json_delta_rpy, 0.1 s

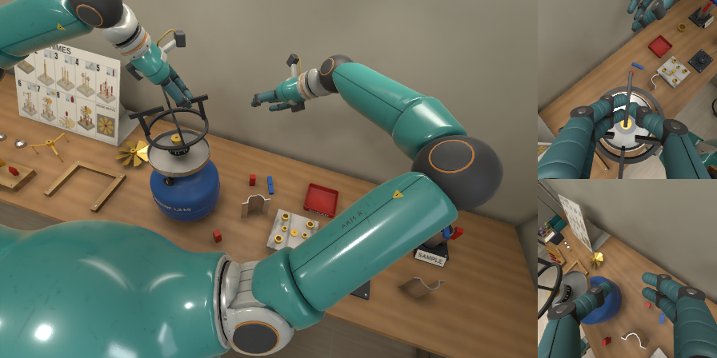R 560 -207 1060, 40 59 -70, 57 -76 -31, 40, tips 0 -29 146, 12 28 147, -12 28 147. L 459 -28 1109, 26 -39 -88, -84 -55 0, 0, tips 0 8 144, 12 -7 146, -12 -7 147. Camera -40 -218 1502, 62 -4 -79, 9 -99 11

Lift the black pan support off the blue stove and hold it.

{}
